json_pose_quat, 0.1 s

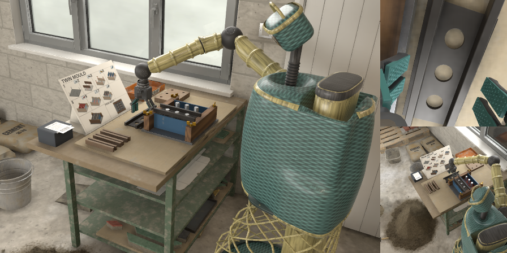R 854 -39 807, 0 0 -100, 98 18 0, 96. Base. Camera -481 1338 1654, 54 -72 -43, -79 -61 5
{"arm": {"position": [0.854, -0.039, 0.807], "rotation": [0.001, -0.639, -0.769, 0.000], "gripper": 0.096}, "base": [0.000, 0.000, 0.000]}

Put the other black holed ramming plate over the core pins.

{"arm": {"position": [0.854, -0.039, 0.788], "rotation": [0.000, -0.640, -0.769, -0.001]}}
